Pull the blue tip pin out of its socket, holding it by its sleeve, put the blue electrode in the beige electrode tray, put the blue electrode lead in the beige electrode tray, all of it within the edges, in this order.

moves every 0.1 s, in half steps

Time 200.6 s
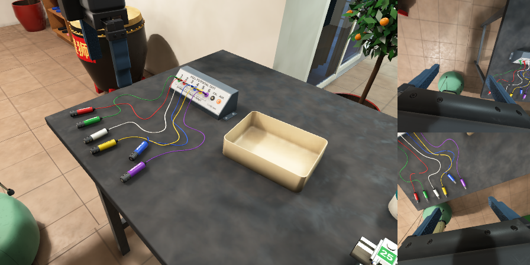C539 R464552351500600500559500419110e375472262 L430541510500600500559500420110e313502558

R496496499 L496496501
hold
R497498497
R498500494e515518502
R497500490e513530494
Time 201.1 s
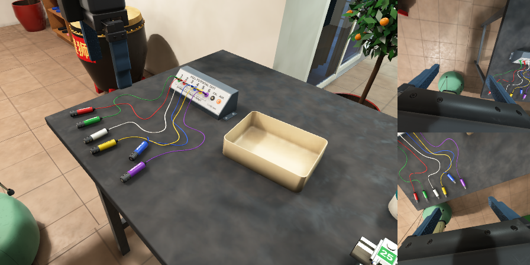C539 R464552351500600500559500419110e376474261 L430541510500600500559500419110e313502558

R498502486502502499500e512538490
R498504484e513546488
R498508486502500499500e515554487
R500510485502500499500e515562485
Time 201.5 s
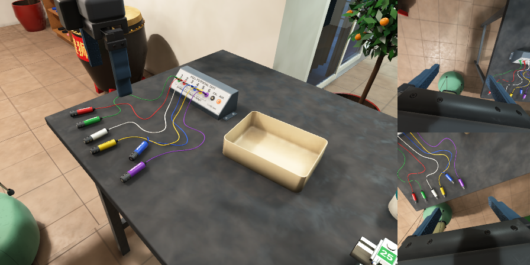C539 R464554348500600502558501419110e375482257 L430541510500600500559500419110e313502558

R500512485502500499500e517572487
R501514489502500499500e520578488
R500518494e524590491
R500518500502498499500e527600494
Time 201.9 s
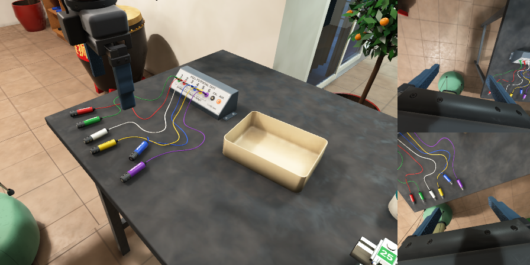C539 R465557345500600503558503419110e376495253 L430541510500600500559500419110e313502558

R502522506e531608500
R503520512502496499500e535614507
R504520522502496499500e539622514
R506516529502496499500
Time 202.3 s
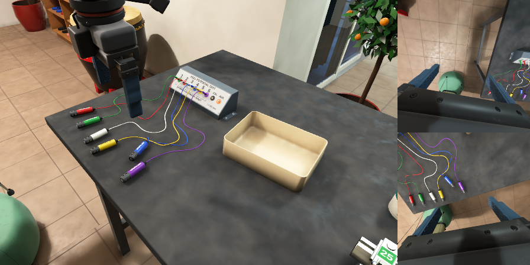C539 R467562348500600505560504420110e380512252 L430541510500600500559500419110e313502558

R505516532502496499500e543622527
R504510536501496498500e545614535
R503506541499494498500e545608541
R505502546501494498500e547598547 L496498499
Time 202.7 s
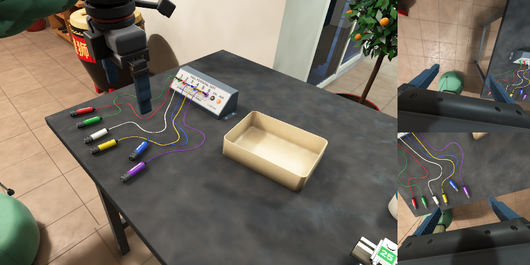C539 R469566356500600506563505422110e387530257 L430541510500600500559500419110e313502558

R505500546501494496500e543584548
R504496545e541570549
R504494543499496498500e539560549
R503492539499494498500
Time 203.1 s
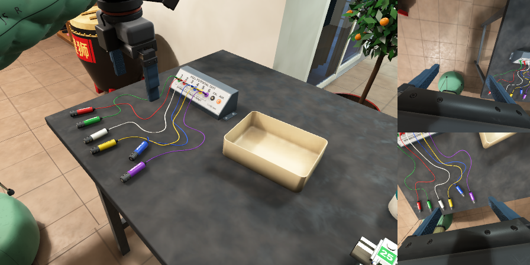C539 R471566366502600506566504425110e394542265 L430541510500600500559500420110e313502558

R501494533499496496500
R499494527499498496500
R498492521499498498500
R497492513
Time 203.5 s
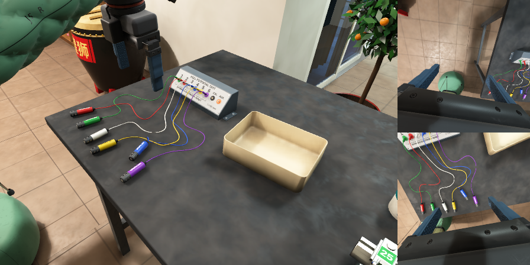C539 R471565372503600506568502427110e398548271 L430541510500600500559500419110e313502558

hold
hold
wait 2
R496496501
R494494502
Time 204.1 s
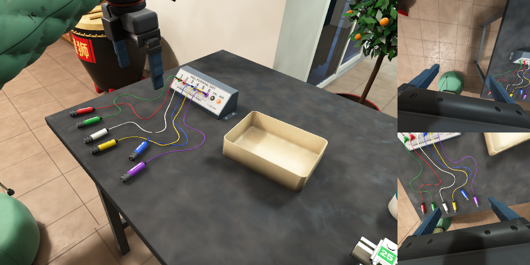C539 R471565373503600506568502427110e399548272 L430541510500600500559500419110e313502558

hold
R496494499
hold
hold
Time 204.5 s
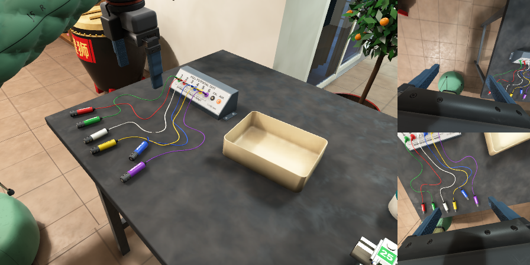C539 R471564373504600506568502427110e399548272 L430541510500600500559500419110e313502558

R503498512500500500495
R510500526500500500480
R521502552498500501500
R531504572498500501472 L496498501
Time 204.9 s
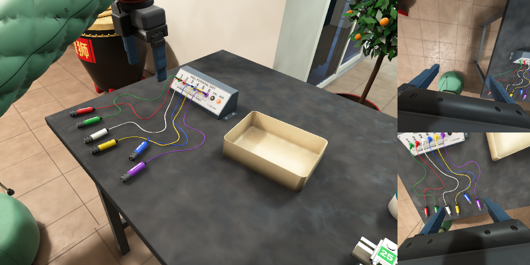C539 R475565381503600505568502427080e403553279 L430541510500600500559500419110e313502558

R540506589496498501500
R541506594496500501482e561524612
R542506598496500501500e557490598
R542504596498500499477e552466587
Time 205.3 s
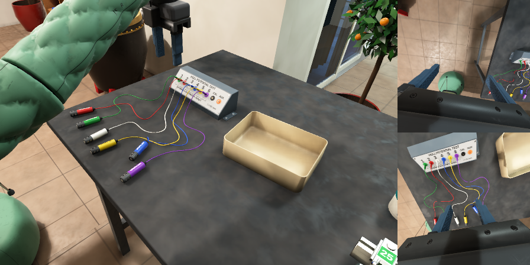C539 R485568401501600503568501427043e415558300 L430541510500600500559500419110e313502558

R541508594498500501500e550456590 L496494499
R543514592498500501483e543460588
R540520582498500499500e535482588
R533526574498500499500e529500589
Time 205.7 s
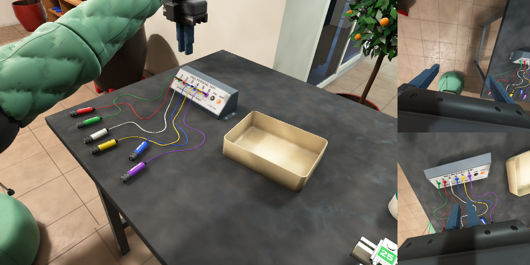C539 R494572421500600500568500427016e424550317 L430541510500600500559500419110e313502558

R525538557e519516576
R518546543
R508556521502500499500 L496496499
R502562506
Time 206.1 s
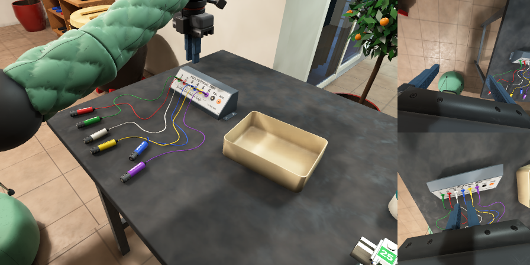C539 R497583428500600500568500427016e426553326 L430541510500600500559500419110e313502558

R498552501
R496534501
R496516501
L496498501
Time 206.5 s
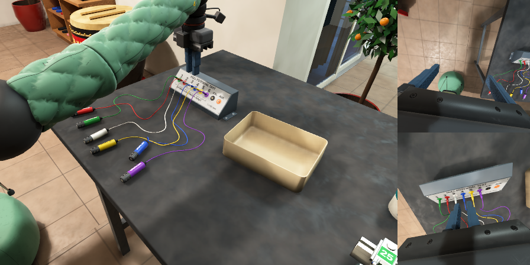C539 R497590428500600500568500427016e425557326 L430541510500600500559500419110e313502558

hold
hold
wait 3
R496508499
R496520499
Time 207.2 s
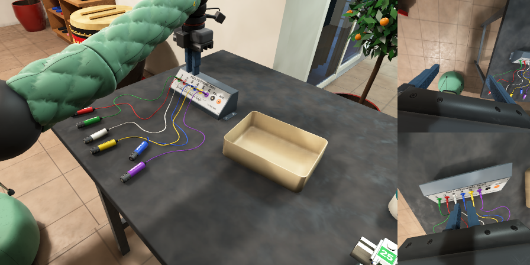C539 R497591428500600500568500427016e425557325 L430541510500600500559500419110e313502558

R495532497
R496538499
R496536499498500501500
R498528499
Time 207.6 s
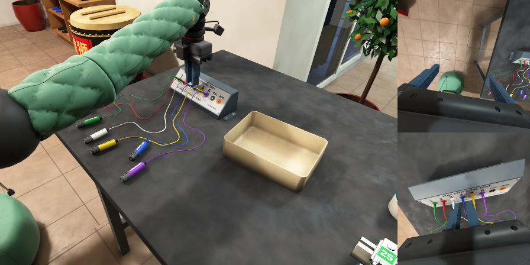C539 R497600428500600500568500427016e424560325 L430541510500600500559500419110e313502558

R498520501
R496514501
hold
hold
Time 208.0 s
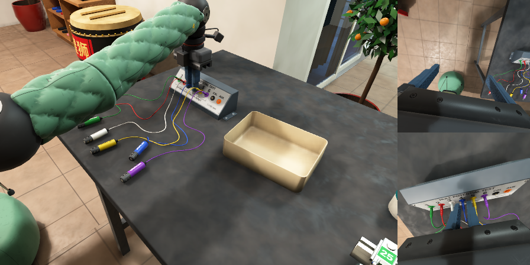C539 R497603428500600500568500427016e423562325 L430541510500600500559500419110e313502558

R498494501500500500485
R498496501
hold
hold
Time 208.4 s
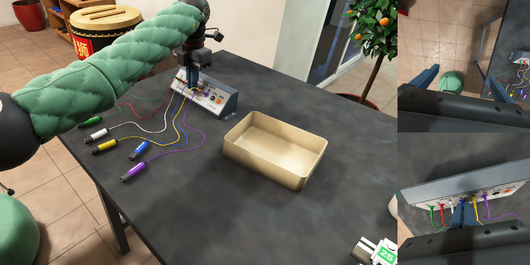C539 R497603428500600500568500427005e424562325 L430541510500600500559500419110e313502558

R498496499
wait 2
R495492495
R490488493
R487482489
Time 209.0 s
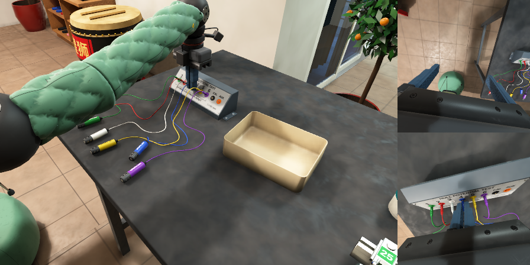C539 R497603428500600500568500427005e423562324 L430541510500600500559500419110e313502558

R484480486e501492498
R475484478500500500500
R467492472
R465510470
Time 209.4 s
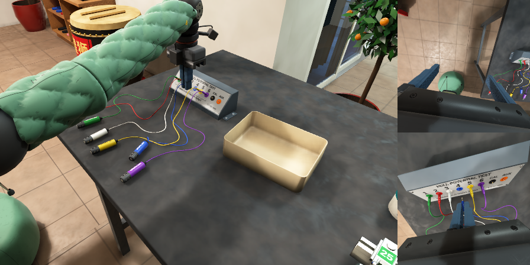C539 R492600423500600500568500427005e422560317 L430541510500600500559500419110e313502558

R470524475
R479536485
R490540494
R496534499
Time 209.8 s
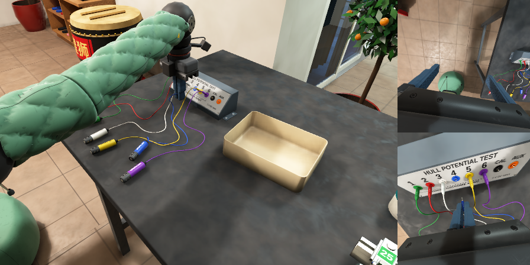C539 R488608419500600500568500427005e420562313 L430541510500600500559500420110e313502558

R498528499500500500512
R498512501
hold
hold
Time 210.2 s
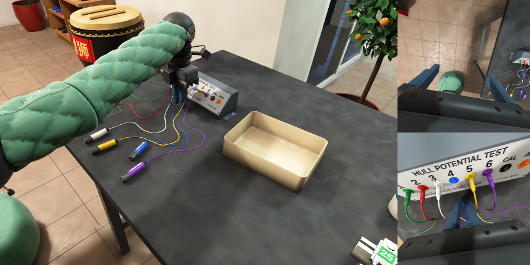C539 R488612419500600500568500427017e419564312 L430541510500600500559500419110e313502558

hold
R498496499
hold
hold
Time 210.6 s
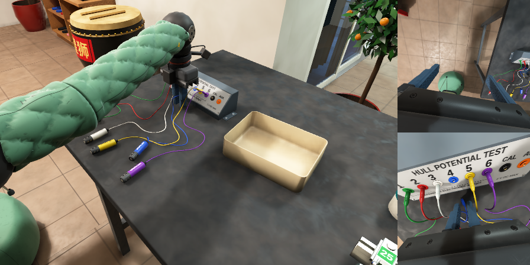C539 R488612419500600500568500427017e419564312 L430541510500600500559500419110e313502558

hold
R498482501
R498464501
R498436501
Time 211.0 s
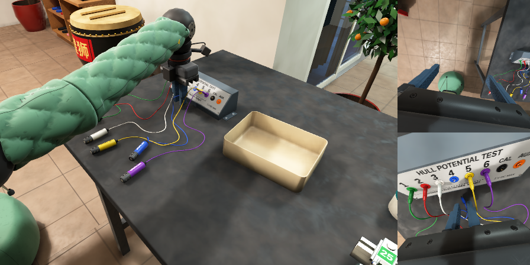C539 R488610419500600500568500427017e419563312 L430541510500600500559500419110e313502558

R495416495499500498503
R484414471500494500500
R470426444500486500506e489470455
R460456418500480500500e476468428
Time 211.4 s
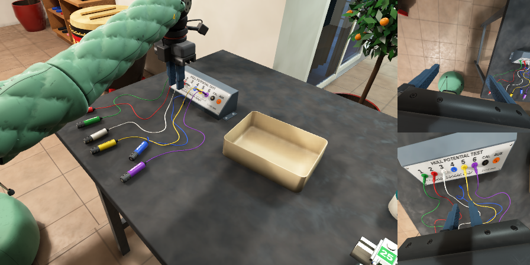C539 R485593413501600500572500430023e418556306 L430541510500600500559500419110e313502558

R454482405500476500505
R453496399502476499500
R451498400502476499504 L498498501
R451496400500474500500
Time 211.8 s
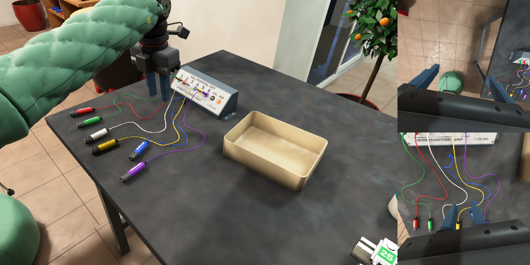C539 R475591392501600501583499444032e408548284 L430541510500600500559500420110e313502558

R451498401500474500500
R457504412501478502500
R466510431501484502500 L496496501
R480518458500490500500
